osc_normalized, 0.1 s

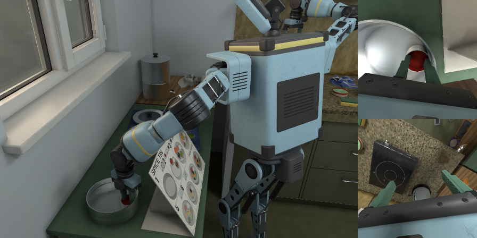R 354 -507 455, 0 0 -100, 0 100 0, 110. L -9 687 52, -1 0 -100, -91 -41 1, 33. Base. Camera -797 912 832, 77 -43 -48, -49 -87 0

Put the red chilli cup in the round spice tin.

[0.000, 0.000, 0.000, 0.000, 0.000, 0.000, -1.00, -0.001, 0.000, 0.005, 0.000, 0.000, 0.000, 0.56, 0.000, 0.000, 0.000]
